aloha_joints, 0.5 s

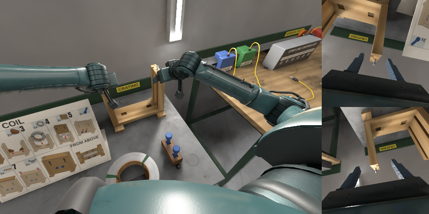R joints 40 49 -41 108 33 -69 43, 579 -270 294, 72 2 -69, -1 100 1, 89. L joints 99 4 -120 78 -125 56 -86, 629 -14 291, 71 -1 -70, 1 100 1, 64. Torso joints 486. Base. Head -24 47. Camera 102 -33 674, 62 -28 -73, -41 -91 0
[1.736, 0.064, -2.095, 1.354, -2.183, 0.979, -1.499, 0.58, 0.701, 0.855, -0.713, 1.889, 0.570, -1.213, 0.747, 0.81, 0.486, 0.000, 0.000, 0.000, -0.427, 0.815]

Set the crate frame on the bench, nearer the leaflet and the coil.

[1.736, 0.064, -2.095, 1.353, -2.183, 0.978, -1.499, 0.58, 0.806, 0.737, -0.735, 1.668, 0.580, -1.171, 0.643, 0.58, 0.486, 0.000, 0.000, 0.000, -0.427, 0.815]
